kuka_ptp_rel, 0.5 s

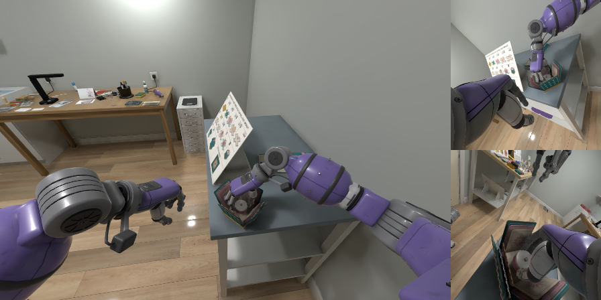R joints 58 48 -37 95 84 -70 -52, 477 -197 43, -1 0 -100, 25 97 0, 38, tips 14 20 124, 25 72 125, 7 73 125, -10 43 55. L joints 73 38 -52 128 51 -75 21, 434 14 168, 6 -7 -100, -62 78 -9, 11, tips 15 -28 124, 15 -65 126, 7 -43 74, -10 -40 66. Torso joints 426. Base. Camera 170 -29 542, 76 -27 -60, -34 -94 0

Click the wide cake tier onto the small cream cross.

R: PTP_REL {A1 -1.12, A2 -1.36, A3 -0.61, A4 -2.66, A5 -0.76, A6 1.58, A7 -2.39}
R: GRIP(21.4)
L: PTP_REL {A1 0.06, A2 -0.09, A3 -0.02, A4 -0.22, A5 0.06, A6 0.03, A7 -0.10}
L: GRIP(10.8)
